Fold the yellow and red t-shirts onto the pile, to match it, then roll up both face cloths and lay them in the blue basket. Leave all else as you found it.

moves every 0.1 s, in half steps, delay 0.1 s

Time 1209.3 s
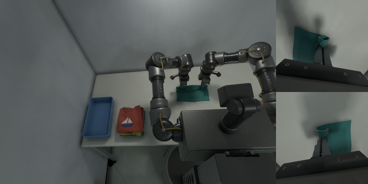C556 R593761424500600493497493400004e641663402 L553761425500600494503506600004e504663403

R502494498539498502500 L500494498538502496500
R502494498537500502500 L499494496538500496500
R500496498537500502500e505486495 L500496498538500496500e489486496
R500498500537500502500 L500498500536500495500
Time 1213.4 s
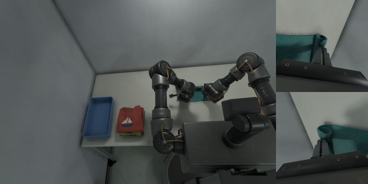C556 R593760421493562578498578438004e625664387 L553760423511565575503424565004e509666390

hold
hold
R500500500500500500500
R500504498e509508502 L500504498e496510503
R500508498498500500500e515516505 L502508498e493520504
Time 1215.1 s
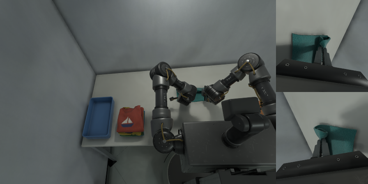C556 R593762415493568573498574432004e627666388 L553762416511567573502426568004e510670391

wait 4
L500500500
hold
hold
R502506498504502499500 L499506496504500501500
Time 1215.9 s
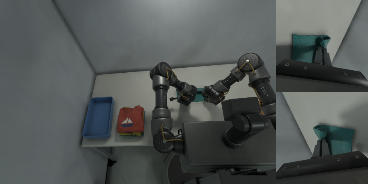C556 R593762414493568573498573432004e628666388 L553763416511568572502427568004e510670391

R501510494506502499500 L498510492506500501500
R501512494508502500500 L498510492508500500500
R501506496508500500510 L497506496508498500510
R502502500506500499504 L500502500506500501504
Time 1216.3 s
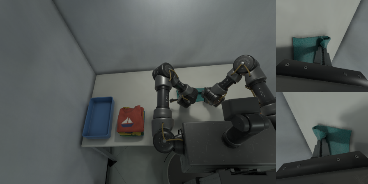C556 R593764413494565576497576435004e623669388 L553764414511565575502424565004e514672391

R500498502502500500509 L500498502502500500505
R499494504 L501494504
R499494506500500500513 L499494506500500500513
R501492506 L501494506
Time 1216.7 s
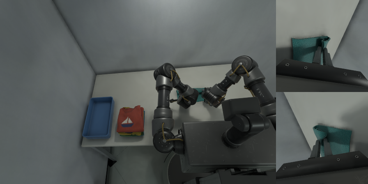C556 R593764414494564576498577436019e621670388 L553764415511564576502423564015e516673391

R500494502 L500494502
R499494488496500501500 L499494488496500501500
R499496474492500500500 L499494474492500500500e515474495
R501490477485502499500 L499492476484498501500e495464495
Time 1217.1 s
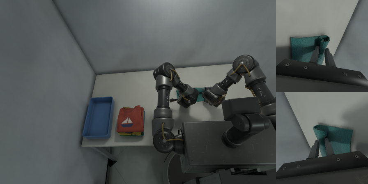C556 R593763413494565575498576435020e622668388 L553763414511565575502424565020e515672391

R501486485479502498504 L499486486478498503504e462460496
R501482496475502499500 L499482496474498503500e440464496
R498480498473500499500 L500480498474500501500e443466494
R498482498471500500500 L500482498472498502500
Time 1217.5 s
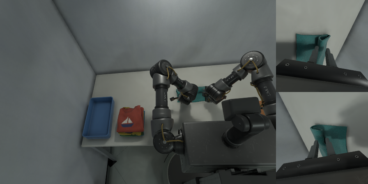C556 R593760410495575566498566425024e629663388 L553760412509575565502434575024e511665390

R500486500469502500500 L500484500468498503500
R501490504467502499500 L501490506466498505500
R501490512467502497503 L501490512468500505503
R499492516467500497500e529486494 L501492516468500503500
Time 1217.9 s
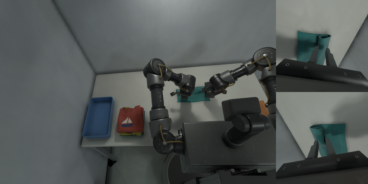C556 R593757411497587549497548413027e641658387 L553757412506588548503452588024e501659388

R499492516467502499500e520490496 L499494516466498503500
R499494516467502499500e510496498 L501496516466498505500
R501498516467502499500 L501498516468498505500
R502502518465500499500 L501500516466500505500
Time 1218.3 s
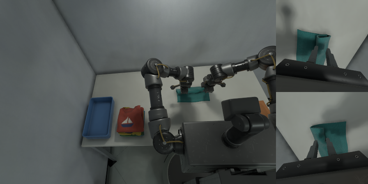C556 R593756414498595530497530405027e645656386 L553756415504595530503470595027e498658388

R501504516465500499503 L499502516466500503503
R499504516467500499500 L499504516466500503500
R501506516467500499500 L500506518468498503500
R502508518467500499500 L500508518466500505500
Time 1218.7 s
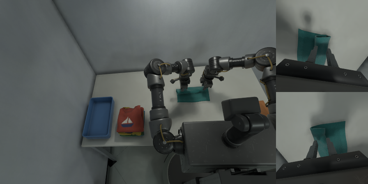C556 R593757418499600504497504400030e643659387 L553757419501600504503496600030e502661389

R502510518469500498500 L500510518468500505500
R499506513479500498500 L502506512480500502500
R499502504
hold
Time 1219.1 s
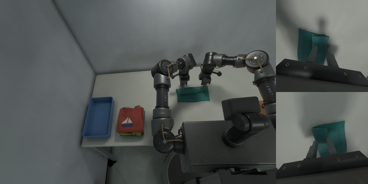C556 R593758421500599486497486401030e634664388 L553758422499599486503514599030e512665390

hold
hold
R499502486504500501503 L499502486504500499503
R497500468508500500506 L497502468508500498506
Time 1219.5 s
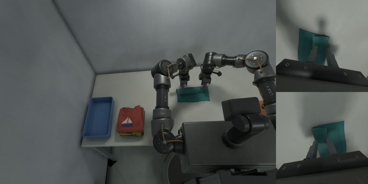C556 R593758420500599487497487401030e633664388 L553758422499599487503513599030e512665390

R497498456510500500500 L499498455510500498500e456482497
R497498456510502500504 L499496455510500500505
R498502460510500500500 L500500459510500500500
R498504462508500500500e522488495 L500504461508500500500
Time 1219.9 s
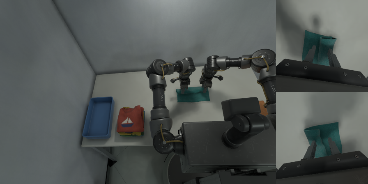C556 R593758412500600494496494400040e640662388 L553758413500600493503507600040e505662389

R498510460506500501500 L498510460506500499500
R497514456506500501500 L497516458506500499500
R498522460506500501500 L498524460506500499500
R500526469 L500526469
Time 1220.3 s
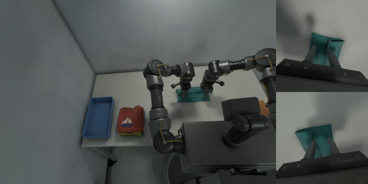C556 R592760405500600498497498400040e643661387 L552760407500600498503502600040e501662389

R501530484502500500500 L501526484502500500500
R501526494 L501526494
R500520498 L500522498
R500516500 L498516502
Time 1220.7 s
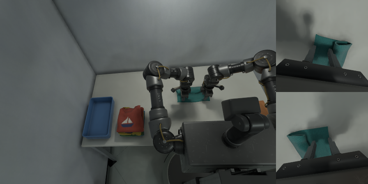C556 R592765401500600500497500400040e644664388 L552766402501600500503500600040e500666390

R500510510 L500510510
R502506518 L501506516
R501502516 L501502514
hold
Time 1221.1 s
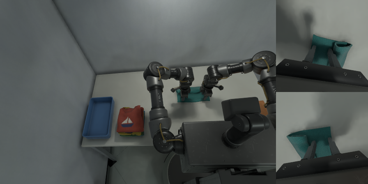C556 R592767403500600500497500400040e643666389 L552767405501600500503500600040e500668390

hold
R500498498
hold
hold
hold
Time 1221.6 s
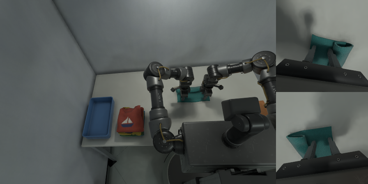C556 R592767404500600500497500400040e643667389 L552767405501600500503500600040e500668390

R500504498 L500502500
R500506498 L500506500
R500510498 L500510498500500502500
R498510500 L500510500
R498510498 L500510500
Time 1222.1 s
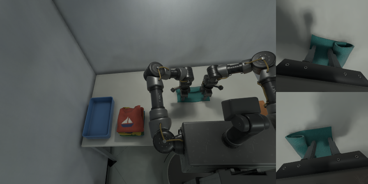C556 R592768404500600500497500400040e643667389 L552768405501600500503500600040e501669390

R500500500 L500500500
hold
hold
hold
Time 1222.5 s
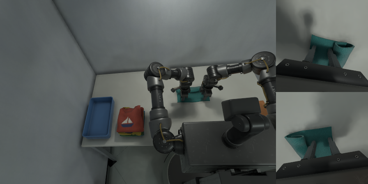C556 R592769404500600500497500400040e643668389 L552769405500600500503500600040e501669391

hold
hold
R500496498 L500496498
R499494496 L499494496
R501496494 L501496494
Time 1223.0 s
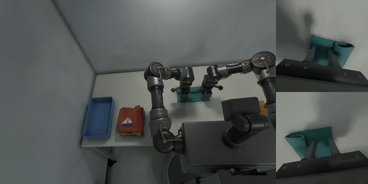C556 R592768403500600500497500400040e643668389 L552768405500600500503500600040e501669390

R500500492 L500500492
R499502494 L501504494
R500506498 L499506496
hold
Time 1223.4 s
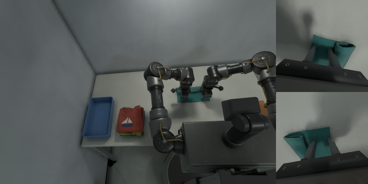C556 R592768402500600500497500400040e643667389 L552768403500600500503500600040e501669390

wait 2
R500502500 L500502500
R500504500 L500504500
hold
R500504500 L500504500
R500506500498500498495 L500504500500500498495
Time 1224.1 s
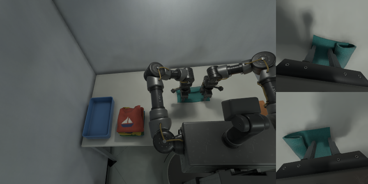C556 R592769402500600500497500400040e643668389 L552769403500600500503500600040e501669391

L500506500
hold
L500504500500500500497
hold
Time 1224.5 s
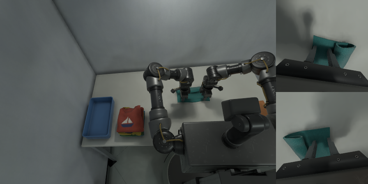C556 R592769402501600500497500400035e643668389 L552769403501600500503500600033e500669391

L500506500
hold
R500506500
hold
L500504502498500500503
hold
L500506500
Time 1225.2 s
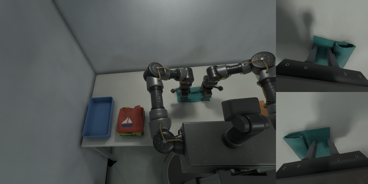C556 R592769402501600500497500400035e643668389 L552769403501600500503500600036e500669391

L500506500500500500497
hold
L500506500500500500490
hold
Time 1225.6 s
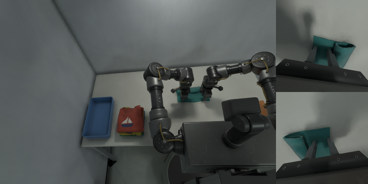C556 R592769402501600500497500400035e643668389 L552769403501600500503500600033e500669391

L500506500500500500510
hold
hold
hold
hold
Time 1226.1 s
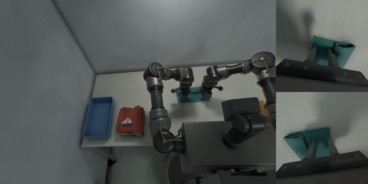C556 R592769402501600500497500400035e643668389 L552769403501600500503500600035e500669391

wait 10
R500508500
hold
R500506500
R500506500500500500497
R500506500500500500490
hold
R500506500500500500509
hold
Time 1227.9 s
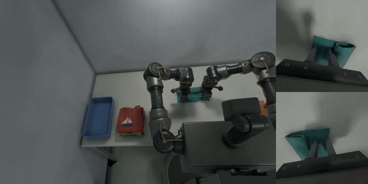C556 R592769402501600500497500400026e643668389 L552769403501600500503500600035e500670391

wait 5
L500508500
hold
L500506500
hold
hold
hold
R500506500500498500496 L500506500500500500495
hold
hold
